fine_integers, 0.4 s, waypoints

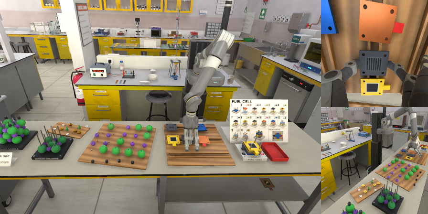R 584 -165 35, 4 0 -100, 100 3 4, 74, tips 0 -52 176, 30 122 159, 0 45 178, -30 122 159. Base. Camera 1484 -381 775, -87 3 -49, 1 100 3
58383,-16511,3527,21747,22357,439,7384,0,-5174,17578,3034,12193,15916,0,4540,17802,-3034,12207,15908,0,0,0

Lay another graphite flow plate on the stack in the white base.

58358,-16419,4934,21745,22356,440,5805,0,-3628,17373,3034,10924,16834,0,2740,17499,-3034,10988,16862,1,0,-3
